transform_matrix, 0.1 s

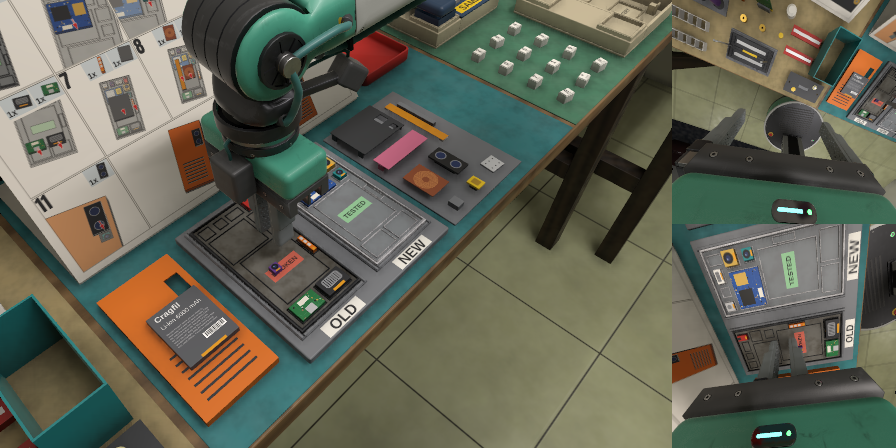R 531 -148 46, 0 -1 -100, -97 24 0, 15. L 499 184 234, 0 0 -100, 0 -100 0, 110. Camera 306 128 467, 31 -56 -77, -87 -49 1
right matrix: -0.244 -0.970 -0.005 0.531 -0.970 0.244 -0.008 -0.148 0.008 0.003 -1.000 0.046; gripper: 0.015
left matrix: 1.000 0.000 -0.002 0.499 0.000 -1.000 0.001 0.184 -0.002 -0.001 -1.000 0.234; gripper: 0.110

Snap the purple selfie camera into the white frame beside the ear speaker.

right matrix: -0.243 -0.970 -0.007 0.516 -0.970 0.243 -0.005 -0.123 0.007 0.005 -1.000 0.044
left matrix: 1.000 0.000 -0.001 0.499 0.000 -1.000 0.001 0.184 -0.001 -0.001 -1.000 0.234
